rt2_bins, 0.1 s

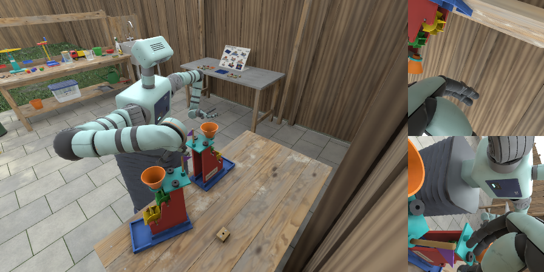R 364 -335 407, 34 33 -88, -70 72 0, 23, tips 12 21 104, 20 57 106, 5 56 105. L 317 396 170, 87 31 37, -34 94 1, 75, tips 13 4 104, 20 -83 106, 5 -83 106. Base. Camera 584 -834 867, -23 78 -59, 96 26 -3

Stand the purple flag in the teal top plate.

0 130 119 135 128 128 128 146 128 123 128 128 132 128 128 133 128 128 128 128 128 128 128 19 128 128 128 128 128 128 128 128 128 128 128 128
